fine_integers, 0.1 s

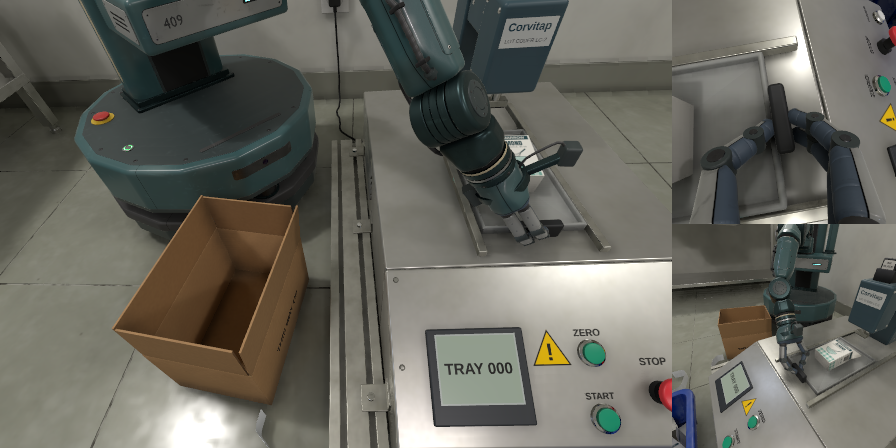R 714 158 241, 49 41 -77, 64 -77 0, 10, tips 0 -14 121, 10 9 123, -10 11 123. Camera 778 -247 614, -52 42 -74, 67 74 -5
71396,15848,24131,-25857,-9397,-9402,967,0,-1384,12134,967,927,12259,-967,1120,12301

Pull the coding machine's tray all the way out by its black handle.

73233,14248,24114,-25897,-9366,-9471,0,0,1307,10535,967,-1173,11160,-967,-1080,11102
